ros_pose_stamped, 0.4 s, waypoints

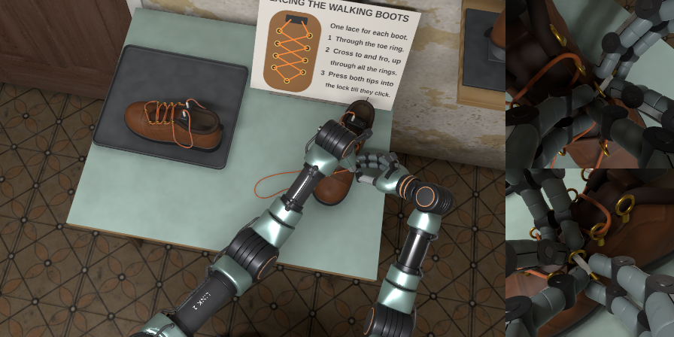R 724 -36 851, 34 75 -57, 87 -48 -11, 0, tips 0 -9 146, 12 7 147, -12 3 146. L 717 2 868, 29 -18 -94, -66 -75 -6, 0, tips 0 7 147, 12 -5 148, -12 -4 148. Base. Camera 133 41 2144, 34 13 -93, 38 -93 1
right_pose: {position: {x: 0.7242, y: -0.0362, z: 0.8514}, orientation: {x: -0.774, y: -0.429, z: -0.374, w: 0.277}}
right_gripper: {position: 0.0000}
right_thumb: {thumb_x: 0.0000, thumb_y: -0.0090, thumb_z: 0.1462}
right_index: {index_x: 0.0115, index_y: 0.0073, index_z: 0.1473}
right_middle: {middle_x: -0.0115, middle_y: 0.0026, middle_z: 0.1464}
left_pose: {position: {x: 0.7169, y: 0.0019, z: 0.8676}, orientation: {x: 0.920, y: -0.350, z: 0.170, w: 0.035}}
left_gripper: {position: 0.0000}
left_thumb: {thumb_x: 0.0000, thumb_y: 0.0067, thumb_z: 0.1467}
left_index: {index_x: 0.0115, index_y: -0.0051, index_z: 0.1481}
left_middle: {middle_x: -0.0115, middle_y: -0.0037, middle_z: 0.1475}
base: {forward: 0.0000, left: 0.0000, turn_left: 0.000}

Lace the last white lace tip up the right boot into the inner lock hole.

right_pose: {position: {x: 0.7246, y: -0.0355, z: 0.8504}, orientation: {x: -0.775, y: -0.429, z: -0.374, w: 0.276}}
right_thumb: {thumb_x: 0.0000, thumb_y: 0.0020, thumb_z: 0.1422}
right_index: {index_x: 0.0115, index_y: -0.0016, index_z: 0.1444}
right_middle: {middle_x: -0.0115, middle_y: -0.0014, middle_z: 0.1444}
left_pose: {position: {x: 0.7171, y: 0.0021, z: 0.8675}, orientation: {x: 0.920, y: -0.350, z: 0.170, w: 0.035}}
left_thumb: {thumb_x: 0.0000, thumb_y: 0.0047, thumb_z: 0.1447}
left_index: {index_x: 0.0115, index_y: -0.0041, index_z: 0.1461}
left_middle: {middle_x: -0.0115, middle_y: -0.0037, middle_z: 0.1465}
